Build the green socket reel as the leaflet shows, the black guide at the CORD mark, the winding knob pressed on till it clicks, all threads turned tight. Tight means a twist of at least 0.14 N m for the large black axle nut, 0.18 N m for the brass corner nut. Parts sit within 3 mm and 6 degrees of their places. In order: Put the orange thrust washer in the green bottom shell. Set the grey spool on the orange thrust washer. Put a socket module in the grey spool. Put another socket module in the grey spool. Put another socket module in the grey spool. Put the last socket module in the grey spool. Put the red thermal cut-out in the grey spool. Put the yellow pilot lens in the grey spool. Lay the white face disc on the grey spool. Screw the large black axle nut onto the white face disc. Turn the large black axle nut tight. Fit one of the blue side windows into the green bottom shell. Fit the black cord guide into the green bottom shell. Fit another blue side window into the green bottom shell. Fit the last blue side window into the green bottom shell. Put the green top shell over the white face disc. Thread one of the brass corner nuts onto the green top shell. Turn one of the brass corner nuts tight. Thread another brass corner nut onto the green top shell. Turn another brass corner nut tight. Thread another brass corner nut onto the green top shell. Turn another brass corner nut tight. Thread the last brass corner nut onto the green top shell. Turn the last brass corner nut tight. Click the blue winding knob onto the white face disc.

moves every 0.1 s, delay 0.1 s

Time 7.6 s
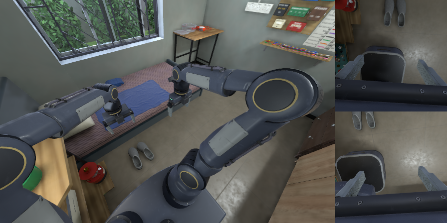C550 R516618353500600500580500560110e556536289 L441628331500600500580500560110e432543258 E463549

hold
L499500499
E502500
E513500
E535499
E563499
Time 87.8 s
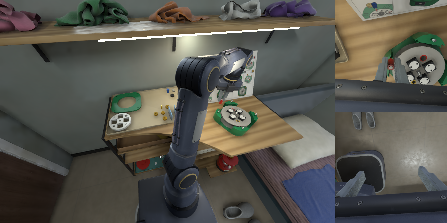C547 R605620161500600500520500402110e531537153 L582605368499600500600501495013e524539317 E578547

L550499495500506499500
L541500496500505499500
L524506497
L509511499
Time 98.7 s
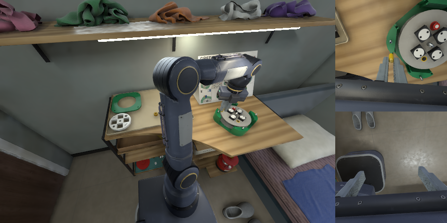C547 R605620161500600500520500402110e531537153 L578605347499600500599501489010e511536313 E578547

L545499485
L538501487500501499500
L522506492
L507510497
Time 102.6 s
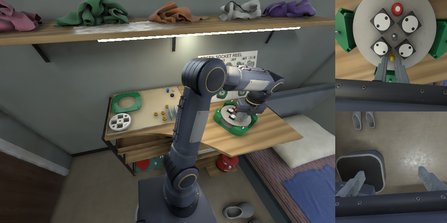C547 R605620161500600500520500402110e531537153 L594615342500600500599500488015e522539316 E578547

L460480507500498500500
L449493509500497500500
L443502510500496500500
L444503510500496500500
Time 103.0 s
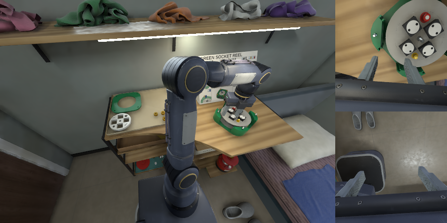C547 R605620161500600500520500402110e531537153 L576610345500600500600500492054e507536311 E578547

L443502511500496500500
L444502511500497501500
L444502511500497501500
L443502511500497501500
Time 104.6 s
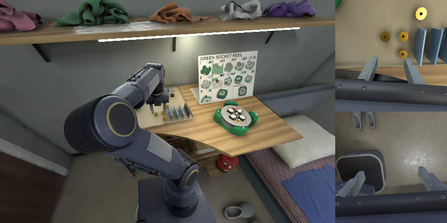C547 R605619161500600500520500402110e532537153 L482615354501600500599499512054e471542278 E578547

L444502494500496500500e488508490
L443502494500496500500e487509492
L444502494500497501500e487509495
L445502494500497501500e487509497
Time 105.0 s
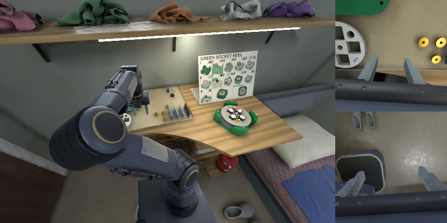C547 R605619161500600500520500402110e532537153 L458615351501600500599499517054e466545274 E578547

L445502494500496501500e486510499
L446502494500496501500
L455502495500497501500
L466501497
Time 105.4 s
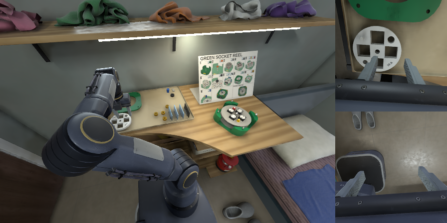C547 R605619161500600500520500402110e532537153 L439616348501600500598499521054e461549274 E578547

L482500499500499501500
hold
L500500500
hold
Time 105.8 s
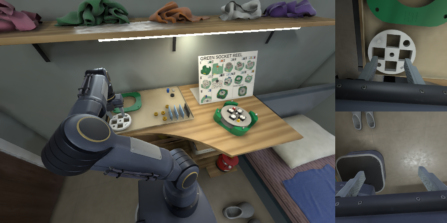C547 R605619161500600500520500402110e532537153 L432617348500600500597500523054e458551275 E578547

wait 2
L502499501
hold
L502500501
hold
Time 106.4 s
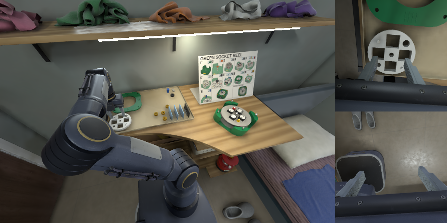C547 R605619161500600500520500402110e532537153 L432617348500600500597500523054e459551275 E578547

hold
hold
L500510499
L500521499
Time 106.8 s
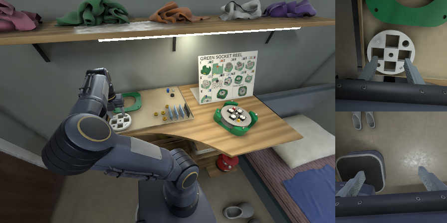C547 R605619161500600500520500402110e532537153 L433618348500600500597500523054e458551275 E578547

L501525500
L501521500
L500512500
hold
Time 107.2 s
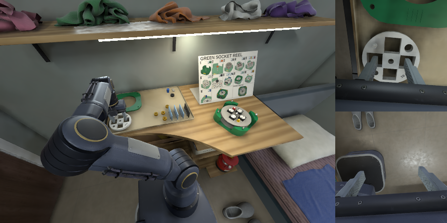C547 R605619161500600500520500402110e532537153 L433627348500600500597500523054e456553275 E578547

hold
L501499500500500499495
hold
L500500500
hold
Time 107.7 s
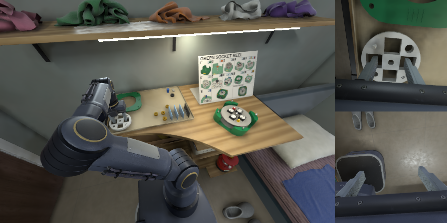C547 R605619161500600500520500402110e532537153 L433627348501600500597499523054e456553275 E578547

L500500500500500501495
L500499500500500501495
L501499500500500500495
L500499500500500500495
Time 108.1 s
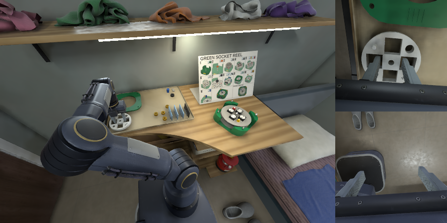C547 R605619161500600500520500402110e532537153 L433627348500600500597500523041e456553275 E578547

L500500500500500500495
L500500500500500500495
L501500500500500500495
hold
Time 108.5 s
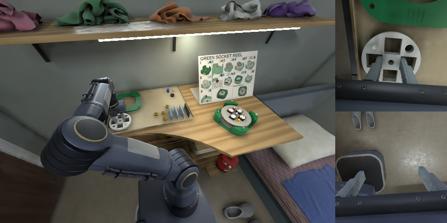C547 R605619161500600500520500402110e532537153 L433627348500600500597500523036e456553275 E578547

L501500500500500500495
L500500500
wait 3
L500494500
L502487500
L513479501500499500500
L526475503500498500500e514488497
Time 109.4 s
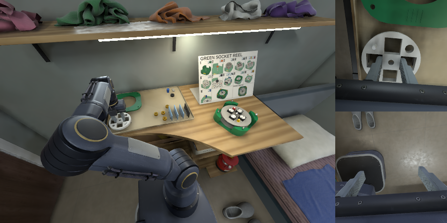C547 R605619161500600500520500402110e532537153 L433623348500600500597500523035e458551275 E578547

L541480505500497500500
L550488506500496500500
L556493506500496499500
L555494506500496499500
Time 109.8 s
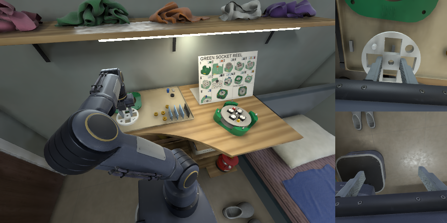C547 R605620161500600500520500402110e532537153 L451616350500600500596500527035e467544275 E578547

L555494506500496499500e516491502
L556494507500496500500e514492504
L556494506500496499500
L555494506500496499500
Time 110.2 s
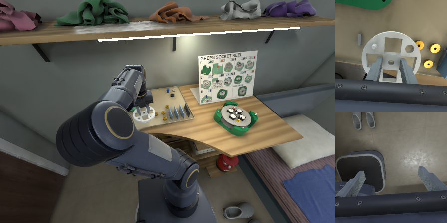C547 R605619161500600500520500402110e531537153 L474614353499600500594501533035e474540276 E578547

L556493506500496499500
L556493507500495500500
L555493507500495500500
L555494506500496499500
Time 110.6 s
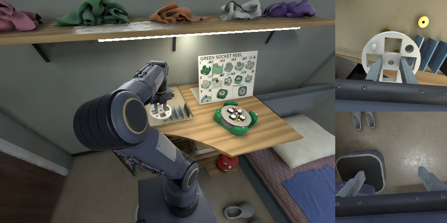C547 R605619161500600500520500402110e531537153 L497611355499600500592501539035e480537282 E578547

L555494504500496499500
L556493503500496499500
L556493501500496499500
L554494500500496499500
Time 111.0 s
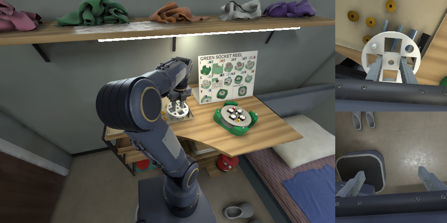C547 R605619161500600500520500402110e531537153 L520609357500600500590501545035e486535290 E578547

L555495499501496500500
L556496498501496500500
L556497497500496499500
L556498498500496499500
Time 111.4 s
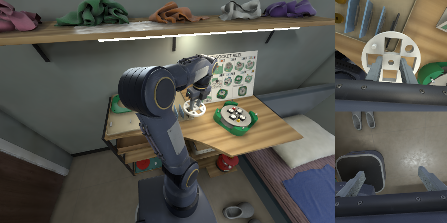C547 R605619161500600500520500402110e531537153 L543607356499600500587501550035e494535299 E578547

L554499498500496499500
L555500498500496499500
L555500498500496499500
L554499498500496500500
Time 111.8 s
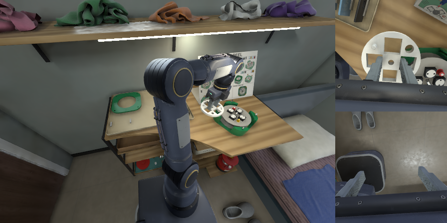C547 R605619161500600500520500402110e531537153 L566607355500600500584500555035e506536310 E578547

L555499497500496500500
L555499497500496499500
L550500497500496499500
L541501498501497499500
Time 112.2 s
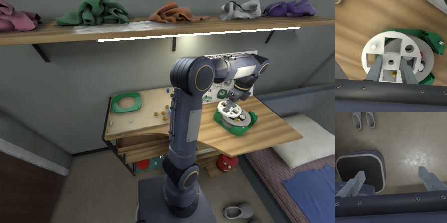C547 R605619161500600500520500402110e531537153 L589607354500600499580501560035e522540319 E578547

L524505499
L508509500
L499508500
hold
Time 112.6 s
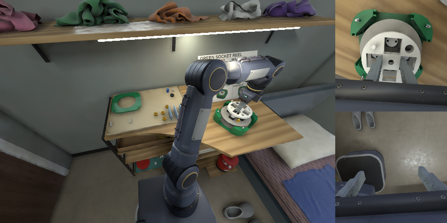C547 R605619161500600500520500402110e531537152 L598610354500600500579500561035e527542321 E578547

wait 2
L499499500
hold
L498499499
hold
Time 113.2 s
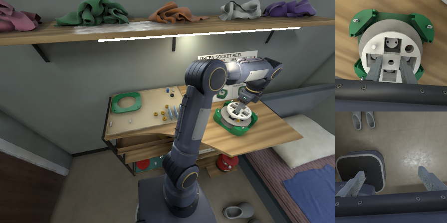C547 R605619161500600500520500402110e531537153 L598610354500600500579500561035e527542321 E578547

L498498500500499500500
L499499500
hold
hold
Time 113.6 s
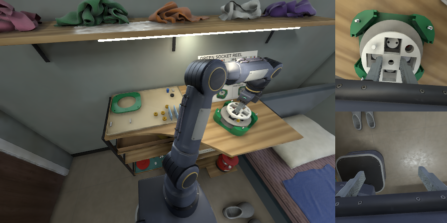C547 R605619161500600500520500402110e531537153 L597610354500600500578500562035e527542321 E578547

L500501500
L500504500500499500500
L499506500
L499507500
L499506500
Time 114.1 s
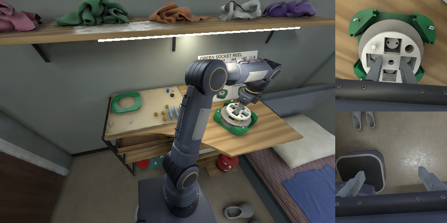C547 R605619161500600500520500402110e531537153 L597612354500600500578500563035e527542321 E578547

L499505500
L499504500
L499505500
L499506500
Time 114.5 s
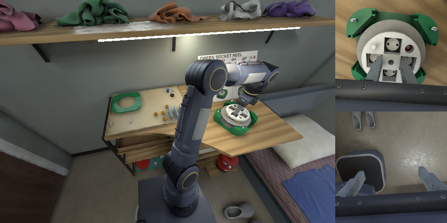C547 R605619161500600500520500402110e531537153 L597615354500600500578500563035e527542322 E578547

L499506499
L500506499
hold
hold
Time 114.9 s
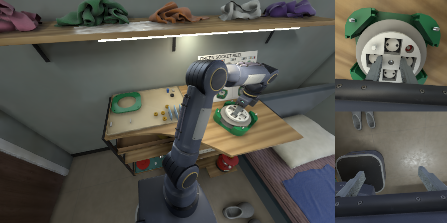C547 R605620161500600500520500402110e531537153 L598617354500600500578500563036e528542322 E578547

hold
hold
L499499500500500500510
L499499500500500500508
hold
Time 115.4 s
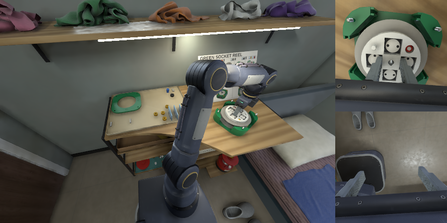C547 R605619161500600500520500402110e531537153 L597617354500600500578500563035e528542322 E578547

hold
hold
hold
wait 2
L499497500
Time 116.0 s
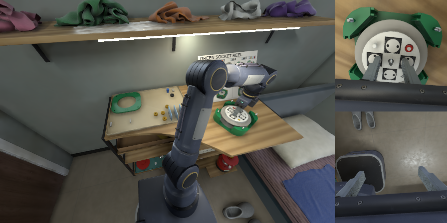C547 R605619161500600500520500402110e531537153 L597617354500600500578500563043e528542322 E578547

L497494500
L487486504500501500500
L474480510
L460485516500502500500
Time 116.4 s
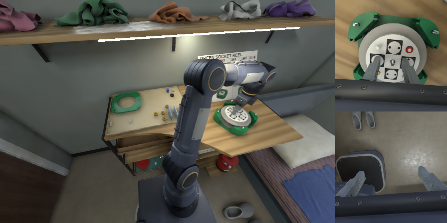C547 R605619161500600500520500402110e531537153 L592612356500600500578500562043e524541320 E578547

L452494519500503500500
L447499521500504500500
L447500521500504500500
L447500521500503500500
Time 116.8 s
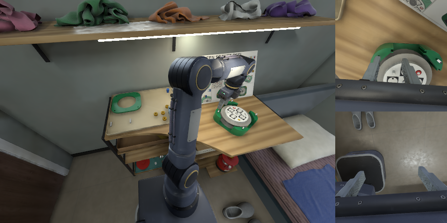C547 R605619161500600500520500402110e531537153 L572611365500600500581500558043e512538315 E578547

L448500520500503500500
L447500521500503500500
L447500521500503500500
L447500522500503501500
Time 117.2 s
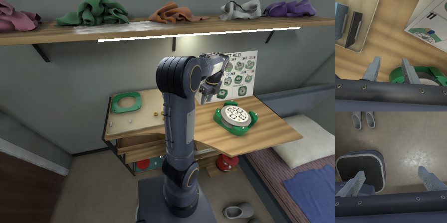C547 R605619161500600500520500402110e531537153 L550611373501600500584499555043e506536311 E578547

L449500522500503501500
L451500526500504501500
L452500531500504500500
L456500535500503500500
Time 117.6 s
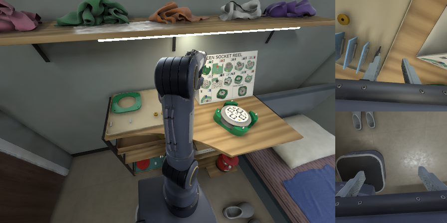C547 R605619161500600500520500402110e531537153 L530612384500600500587500550043e507536312 E578547

L461500538500503500500
L464500542501503500500
L465502543501503501500
L472509536500503501500
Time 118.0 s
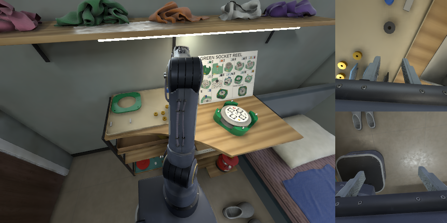C547 R605619161500600500520500402110e531537152 L514612401500600500589500546043e513542324 E578547

L479517528500502500500
L488523515501501500500
L495524505
L500515500
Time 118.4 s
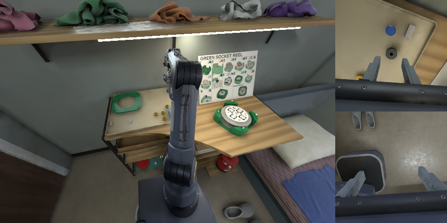C547 R605619161500600500520500402110e531537152 L509621409500600500590500544043e515547332 E578547

hold
hold
L500499499
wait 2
L500499499
